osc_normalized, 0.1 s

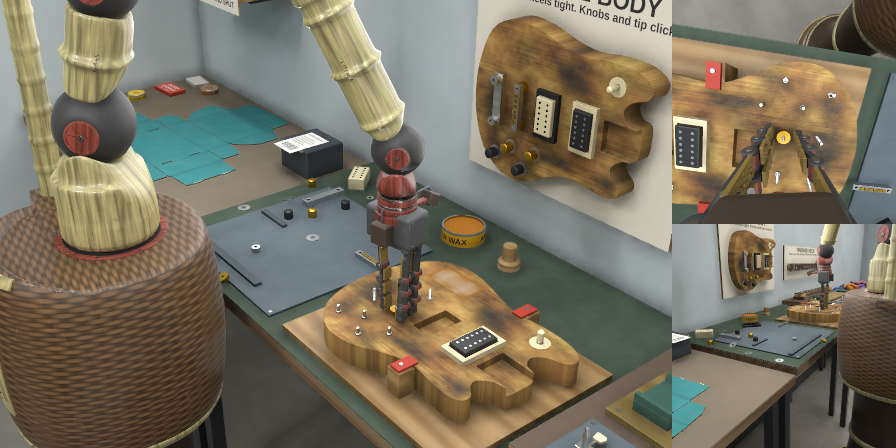R 437 -239 903, 0 0 -100, -34 94 0, 31. Base. Camera -166 -1270 1695, 38 79 -47, 90 -44 -2

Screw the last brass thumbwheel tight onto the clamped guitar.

[0.000, 0.000, 0.029, 0.001, 0.001, 0.007, 0.52, 0.000, 0.000, 0.000]
